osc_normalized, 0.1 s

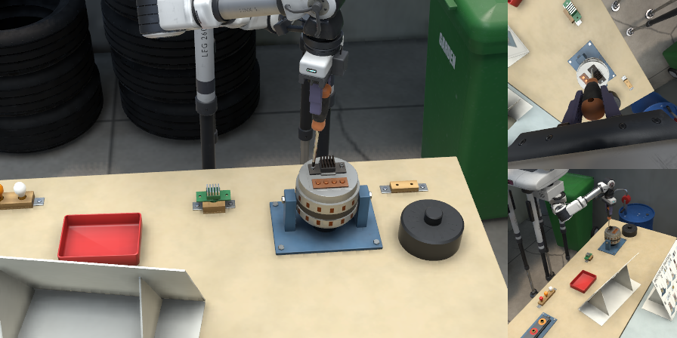R 661 52 320, 0 1 -100, -90 44 0, 31. Base. Camera 1876 -158 1261, -74 5 -67, 8 100 0

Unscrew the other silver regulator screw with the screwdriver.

[-0.009, 0.001, 0.000, 0.000, -0.008, 0.341, 0.61, 0.000, 0.000, 0.000]
